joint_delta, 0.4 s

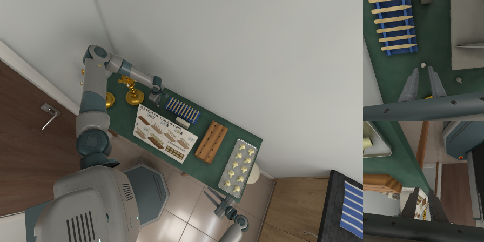R joints 29 30 -35 80 94 -89 91, 515 -120 84, -31 76 -57, -92 -38 0, 26. L joints 81 83 -119 103 78 -53 -23, 402 584 78, -1 0 -100, -74 -68 0, 26. Torso joints 861. Base. Camera 284 30 1227, 19 29 -94, 93 -35 9

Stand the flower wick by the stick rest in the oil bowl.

R500500500499500500500500 L492494497494497512503500 B500500500
